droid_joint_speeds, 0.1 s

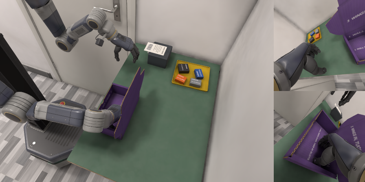R joints -2 41 -5 54 39 -83 -87, 577 -57 839, 15 0 -99, 1 100 1, 55, tips 15 11 125, 21 82 125, 4 81 125, -13 82 122, -27 84 109. L joints 11 21 -14 108 -7 -91 17, 510 220 951, 3 1 -100, -97 -26 -3, 64, tips 15 -7 124, 21 -86 126, 4 -86 125, -12 -86 122, -27 -88 109. Torso joints 621. Base. Camera 778 -391 1605, -19 56 -81, 94 35 2

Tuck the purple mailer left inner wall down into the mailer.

[0.03, 0.04, 0.00, 0.66, 0.00, -0.53, 0.41, 0.41, 0.006, 0.009, 0.000, 0.000, 0.000, 0.000, 0.000, 0.000, 0.000, 0.000, 0.000, 0.000, 0.000, 0.000, 0.000, 0.11, 0.17, 0.12, -0.23, 0.05, 0.06, -0.06, 0.33, 0.000, 0.000, 0.000, 0.000, 0.000, 0.000, 0.000, 0.000, 0.000, 0.000, 0.000, 0.000, 0.000, 0.000, 0.000, 0.001, 0.003, 0.000, 0.00]
